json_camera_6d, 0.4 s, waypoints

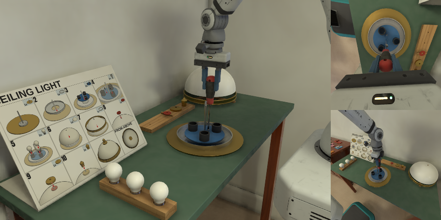R 156 -81 1040, 0 93 37, -88 -18 44, 31. Base. Camera 497, -1 -93 -37
{"arm": {"position": [0.156, -0.081, 1.040], "rotation": [-0.478, 0.324, -0.816, -0.878, -0.175, 0.445], "gripper": 0.031}, "base": [0.000, 0.000, 0.000]}

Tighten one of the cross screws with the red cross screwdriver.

{"arm": {"position": [0.155, -0.078, 1.043], "rotation": [-0.991, 0.053, -0.126, -0.137, -0.368, 0.919], "gripper": 0.021}, "base": [0.000, 0.000, 0.000]}
